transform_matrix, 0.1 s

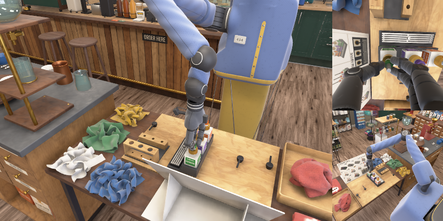R 811 -59 165, -2 2 -100, -100 1 2, 11, tips 0 -18 176, 15 16 178, -15 16 178. Base. Camera 1486 166 803, -74 -38 -56, -45 89 -1
matrix: -0.008 -1.000 -0.022 0.811 -1.000 0.007 0.019 -0.059 -0.019 0.022 -1.000 0.165; gripper: 0.011; thumb: 0.000 -0.018 0.176; index: 0.015 0.016 0.178; middle: -0.015 0.016 0.178
base: 0.000 0.000 0.000

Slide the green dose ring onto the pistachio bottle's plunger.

matrix: -0.008 -1.000 -0.022 0.810 -1.000 0.007 0.020 -0.060 -0.019 0.022 -1.000 0.164; gripper: 0.000; thumb: 0.000 -0.016 0.175; index: 0.015 0.015 0.177; middle: -0.015 0.014 0.177
